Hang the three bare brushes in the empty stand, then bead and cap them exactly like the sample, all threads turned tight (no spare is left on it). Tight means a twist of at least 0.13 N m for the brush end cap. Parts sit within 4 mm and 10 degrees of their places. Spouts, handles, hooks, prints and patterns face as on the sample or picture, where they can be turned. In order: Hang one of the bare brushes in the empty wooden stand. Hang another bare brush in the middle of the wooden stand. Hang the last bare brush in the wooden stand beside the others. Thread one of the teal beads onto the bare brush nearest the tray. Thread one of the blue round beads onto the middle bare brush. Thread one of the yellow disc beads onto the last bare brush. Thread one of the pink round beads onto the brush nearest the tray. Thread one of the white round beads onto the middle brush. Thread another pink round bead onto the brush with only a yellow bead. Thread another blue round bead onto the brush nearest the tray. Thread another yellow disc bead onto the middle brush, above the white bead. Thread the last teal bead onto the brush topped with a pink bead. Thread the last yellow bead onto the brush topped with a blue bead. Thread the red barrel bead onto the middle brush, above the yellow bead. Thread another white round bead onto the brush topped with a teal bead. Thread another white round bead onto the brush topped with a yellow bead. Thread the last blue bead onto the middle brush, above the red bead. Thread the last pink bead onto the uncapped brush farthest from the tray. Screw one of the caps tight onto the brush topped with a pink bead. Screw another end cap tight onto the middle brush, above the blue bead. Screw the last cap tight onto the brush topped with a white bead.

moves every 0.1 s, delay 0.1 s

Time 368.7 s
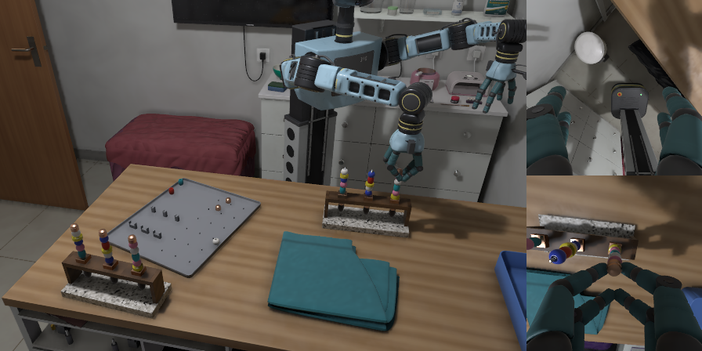C531 R593654503500600500598500482011t518486630i519514631m481506628r481494628e534599552 L682630572500600500416500445112t519566631i519434631m481434631r481566631e678595647

hold
hold
hold
hold
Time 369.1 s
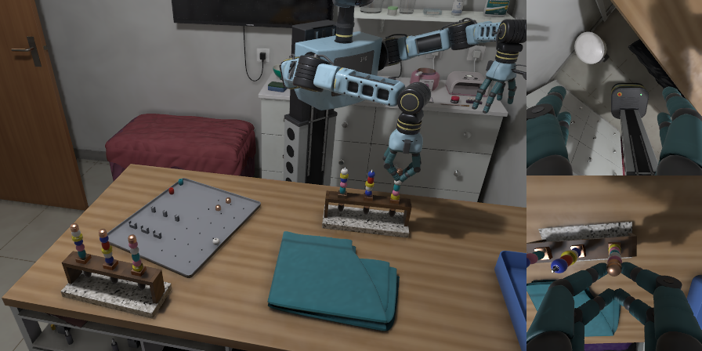C531 R593654503500600500597500475012t518486630i519514631m481506628r481494628e533599552 L682630572500600500416500445112t519566631i519434631m481434631r481566631e678595647

Rt500507498i500488496m500494498r500506498
R499499501500499500500t500502499i500496498m500498499r500502499
R499499501500498500500t500499500i500501500m500501500r500499500
R500500501500495500500t500497500i500503500m500503500r500497500
R503500501500483500500t500497500i500503500m500503500r500497500
R505500502500468500500
